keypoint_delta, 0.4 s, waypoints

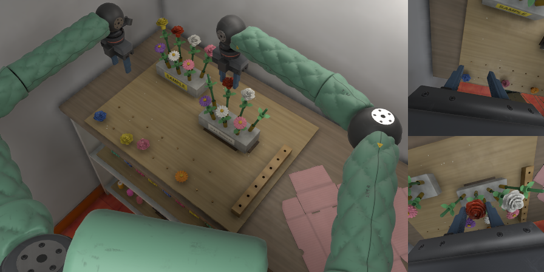R 85 983 892, 2 100 -7, 78 -6 -63, 43. L -292 1004 987, 0 100 0, 78 0 -63, 55. Base. Camera 2017, 0 83 56, 100 0 0

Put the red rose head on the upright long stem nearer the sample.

R493502504503500494496500500 L500500500 B500500500
